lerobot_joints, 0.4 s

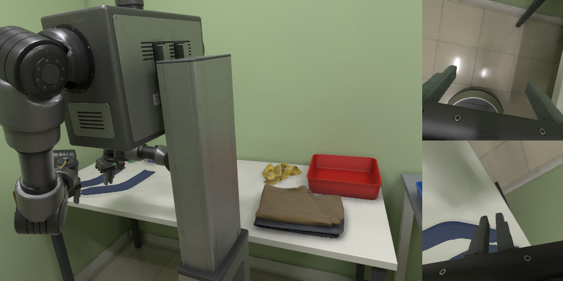R joints 5 0 -10 102 27 -84 -2, 510 -236 125, 38 0 -93, 23 97 10, 12. L joints 21 -2 -52 85 16 -88 36, 503 -4 125, 34 0 -94, 1 -100 0, 110. Torso joints 932. Base. Camera -439 585 636, 44 -85 -30, -89 -44 -8
{"right_j1.pos": 4.8, "right_j2.pos": 0.0, "right_j3.pos": -9.9, "right_j4.pos": 101.6, "right_j5.pos": 26.5, "right_j6.pos": -83.8, "right_j7.pos": -2.3, "right_grip.pos": 11, "left_j1.pos": 21.0, "left_j2.pos": -2.2, "left_j3.pos": -51.6, "left_j4.pos": 85.1, "left_j5.pos": 15.8, "left_j6.pos": -87.6, "left_j7.pos": 36.4, "left_grip.pos": 100, "t1.pos": 932.0, "forward.pos": 0.0, "left.pos": 0.0, "turn_left.pos": 0.0}

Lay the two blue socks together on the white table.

{"right_j1.pos": 4.6, "right_j2.pos": 0.1, "right_j3.pos": -10.1, "right_j4.pos": 101.9, "right_j5.pos": 26.6, "right_j6.pos": -83.9, "right_j7.pos": -2.2, "right_grip.pos": 11, "left_j1.pos": 21.0, "left_j2.pos": -2.1, "left_j3.pos": -51.8, "left_j4.pos": 85.4, "left_j5.pos": 15.9, "left_j6.pos": -87.8, "left_j7.pos": 36.5, "left_grip.pos": 100, "t1.pos": 931.9, "forward.pos": 119.2, "left.pos": 0.2, "turn_left.pos": 0.2}
